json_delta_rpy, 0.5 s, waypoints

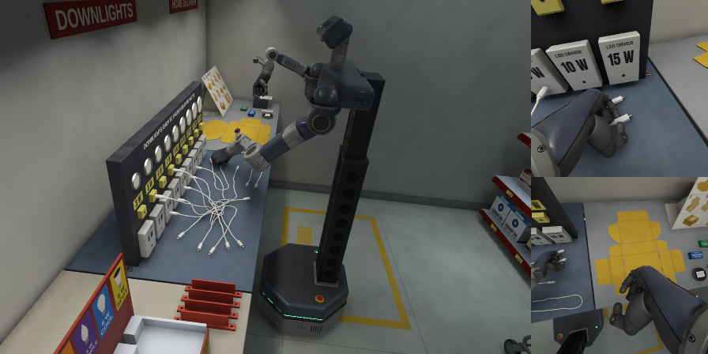R 357 -387 302, -27 51 -82, 69 -49 -53, 10, tips 17 29 106, 18 65 108, 6 43 75, -10 41 66, -21 39 59. L 537 -157 -3, 9 -46 -88, -98 -20 0, 0, tips 18 -36 105, 19 -57 107, 7 -44 71, -10 -40 63, -21 -39 57. Base. Camera 227 1400 850, 3 -86 -50, -99 -8 8

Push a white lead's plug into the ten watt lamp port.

{"right": {"position": {"x": 0.1, "y": 0.5, "z": 0.2}, "rotation": {"roll": 0.0, "pitch": -0.1, "yaw": 0.2}, "thumb": {"thumb_x": 0.3, "thumb_y": 0.5, "thumb_z": -0.5}, "index": {"index_x": 0.1, "index_y": 0.6, "index_z": -0.1}, "middle": {"middle_x": -0.2, "middle_y": 0.4, "middle_z": 0.5}, "ring": {"ring_x": -0.1, "ring_y": -1.1, "ring_z": 0.3}, "little": {"little_x": -0.2, "little_y": -0.2, "little_z": 0.4}}, "left": {"position": {"x": 1.2, "y": 23.1, "z": 57.4}, "rotation": {"roll": -0.6, "pitch": 2.5, "yaw": 6.9}, "thumb": {"thumb_x": 1.3, "thumb_y": -11.7, "thumb_z": -5.6}, "index": {"index_x": 2.7, "index_y": 13.6, "index_z": -7.0}, "middle": {"middle_x": 0.0, "middle_y": -0.1, "middle_z": -5.9}, "ring": {"ring_x": 0.1, "ring_y": -0.1, "ring_z": -4.8}, "little": {"little_x": 0.5, "little_y": -0.5, "little_z": -4.1}}, "base": {"forward": -0.1, "left": 0.1, "turn_left": 0.0}}
